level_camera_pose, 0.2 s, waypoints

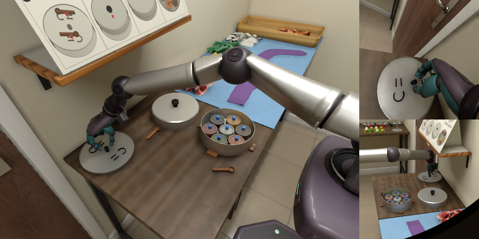R -288 582 511, 0 100 0, -93 0 -36, 25, tips 15 27 125, 23 67 125, 6 67 125, -10 40 65, -21 39 60. Base. Camera 1465, -2 67 74, 100 3 0
R428645378500600500407500464025t500500500i500500500m500500500r500500500l500500500 B500500500

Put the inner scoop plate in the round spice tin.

R428650378500600500407500464014t500506500i500495500m500495500r500500499l501500500
